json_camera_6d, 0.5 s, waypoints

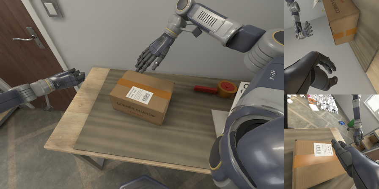R 80 -129 583, 6 61 79, -88 40 -24, 30, tips 55 104 74, 27 144 97, 4 153 102, -17 145 97, -39 123 85. L -328 -99 662, 13 -51 85, -98 5 18, 13, tips 15 -32 124, 23 -61 125, 6 -61 125, -10 -40 66, -21 -39 59. Base. Head -20 50. Camera 625, 0 -64 -77
{"right": {"position": [0.080, -0.129, 0.583], "rotation": [0.466, 0.679, -0.567, -0.882, 0.402, -0.244], "gripper": 0.030, "thumb": [0.055, 0.104, 0.074], "index": [0.027, 0.144, 0.097], "middle": [0.004, 0.153, 0.102], "ring": [-0.017, 0.145, 0.097], "little": [-0.039, 0.123, 0.085]}, "left": {"position": [-0.328, -0.099, 0.662], "rotation": [0.134, 0.860, 0.492, -0.983, 0.052, 0.176], "gripper": 0.013, "thumb": [0.015, -0.032, 0.124], "index": [0.023, -0.061, 0.125], "middle": [0.006, -0.061, 0.125], "ring": [-0.010, -0.040, 0.066], "little": [-0.021, -0.039, 0.059]}, "base": [0.000, 0.000, 0.000], "head": [-0.350, 0.872]}

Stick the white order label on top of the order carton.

{"right": {"position": [0.095, -0.056, 0.612], "rotation": [0.500, 0.665, -0.555, -0.865, 0.423, -0.271], "gripper": 0.030, "thumb": [0.055, 0.104, 0.074], "index": [0.026, 0.143, 0.097], "middle": [0.004, 0.153, 0.102], "ring": [-0.017, 0.145, 0.097], "little": [-0.039, 0.123, 0.085]}, "left": {"position": [-0.328, -0.099, 0.662], "rotation": [0.134, 0.861, 0.491, -0.983, 0.052, 0.176], "gripper": 0.013, "thumb": [0.015, -0.032, 0.124], "index": [0.023, -0.061, 0.125], "middle": [0.006, -0.061, 0.125], "ring": [-0.010, -0.040, 0.066], "little": [-0.021, -0.039, 0.060]}, "base": [0.000, 0.000, 0.000], "head": [-0.352, 0.872]}
